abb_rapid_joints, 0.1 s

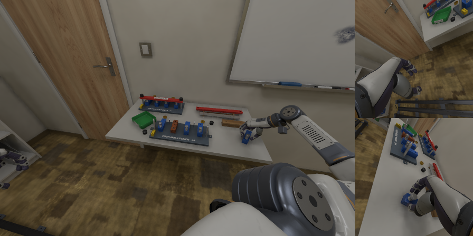R joints 117 133 -106 92 105 -70 -56, 219 -666 31, 6 1 -100, 98 20 6, 31, tips 15 23 124, 24 69 125, 6 70 125, -10 41 65, -21 39 59. L joints 73 51 -58 102 74 -74 14, 591 202 156, 0 0 -100, -84 54 0, 41, tips 15 -19 124, 24 -75 125, 7 -75 126, -10 -40 66, -21 -39 60. Torso joints 558. Base. Head -41 37. Camera 115 -57 527, 60 -52 -61, -66 -75 0
T_ROB_R: MoveAbsJ [116.8,133.4,-105.6,91.7,104.9,-70.5,-56.3], vmax, fine, tool0;
T_ROB_R: g_MoveTo 31.4;
T_ROB_R: Set_thumb [15.1,23.4,123.9];
T_ROB_R: Set_index [23.8,69.3,125.0];
T_ROB_R: Set_middle [6.0,70.3,125.2];
T_ROB_R: Set_ring [-9.6,40.5,65.3];
T_ROB_R: Set_little [-21.5,38.8,59.4];
T_ROB_L: MoveAbsJ [72.7,50.9,-58.1,102.3,73.8,-73.8,13.9], vmax, fine, tool0;
T_ROB_L: g_MoveTo 41.0;
T_ROB_L: Set_thumb [14.6,-19.1,124.3];
T_ROB_L: Set_index [23.9,-74.8,125.3];
T_ROB_L: Set_middle [6.5,-75.4,125.5];
T_ROB_L: Set_ring [-10.0,-40.0,66.0];
T_ROB_L: Set_little [-20.9,-38.8,59.8];
Set_torso [557.5];
Set_base [0.0,0.0,0.0];
Set_head [-41.0,37.5];

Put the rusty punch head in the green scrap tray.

T_ROB_R: MoveAbsJ [116.5,133.4,-105.1,91.8,105.0,-70.7,-56.0], vmax, fine, tool0;
T_ROB_R: g_MoveTo 31.5;
T_ROB_R: Set_thumb [15.2,22.7,123.9];
T_ROB_R: Set_index [23.8,70.1,125.0];
T_ROB_R: Set_middle [5.9,71.0,125.2];
T_ROB_R: Set_ring [-9.7,40.3,65.6];
T_ROB_R: Set_little [-21.4,38.9,59.8];
T_ROB_L: g_MoveTo 41.1;
T_ROB_L: Set_thumb [14.7,-18.9,124.3];
T_ROB_L: Set_index [23.9,-74.2,125.3];
T_ROB_L: Set_ring [-10.0,-40.0,66.2];
T_ROB_L: Set_little [-20.6,-38.8,59.8];
Set_head [-40.8,37.5];
